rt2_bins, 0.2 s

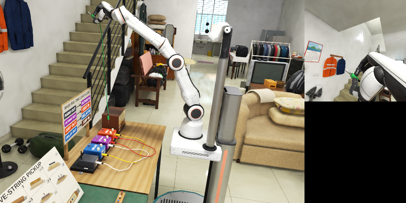R 768 -32 895, 79 -33 -52, 17 -69 71, 0, tips 25 52 154, 26 81 156, 9 64 88, -14 61 79, -32 59 72. Base. Camera 131 1516 910, 13 -94 -33, -98 -16 6

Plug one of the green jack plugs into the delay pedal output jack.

0 108 118 136 130 131 128 255 128 128 128 128 128 128 128 128 128 128 128 128 128 128 128 128 128 128
